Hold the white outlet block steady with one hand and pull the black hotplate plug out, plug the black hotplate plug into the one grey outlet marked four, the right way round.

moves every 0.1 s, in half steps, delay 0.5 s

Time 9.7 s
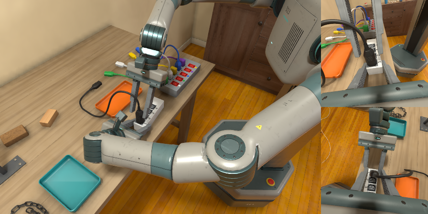C547 R485642372480591463411500546044e524572478 L488659374538557573589500454050e543597307

hold
R502498502500500500496
hold
R502498502500500500460
hold
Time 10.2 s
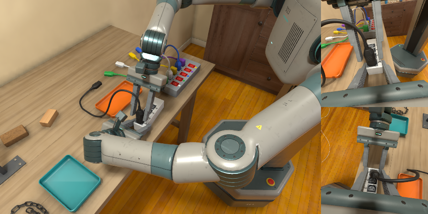C547 R485646372480591463411500546044e524575478 L488659374538557573589500454050e543597307

hold
hold
R502496502
R502494502
R502488502
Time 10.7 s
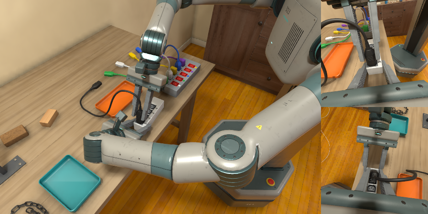C547 R485646372480591463411500546029e524575478 L488659374538557573589500454050e543597307

R502480500
R502476500
R502476500e501488496
R504480503e500490498
Re500494498
R502492502
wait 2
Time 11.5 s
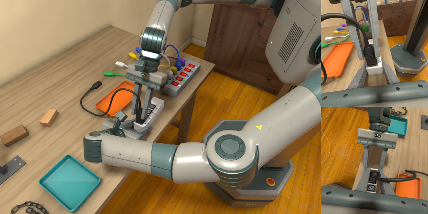C547 R485644372480591463411500546029e524573478 L488659374538557573589500454050e543597306

hold
R514496525505500497500 L504504501
R526494548511500496500
R534494566516500493500 L504506501
R540496571516500491500
R540502571518500489500e502482531
